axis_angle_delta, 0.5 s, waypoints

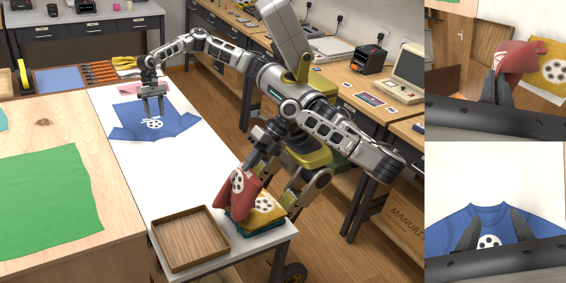R 496 -269 969, 1 42 -91, 99 15 8, 50. L 408 287 1085, 57 0 -82, -82 1 -57, 4. Base. Camera 905 961 1767, -39 -71 -58, -89 45 5

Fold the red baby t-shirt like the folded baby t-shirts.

right position: -0.1 0.0 -0.1; rotation: 0.27 -0.11 -0.96 0.3
left position: 0.0 -0.1 0.0; rotation: 0.92 0.36 -0.13 0.2; gripper: 0.0
base: 0.0 0.0 0.0
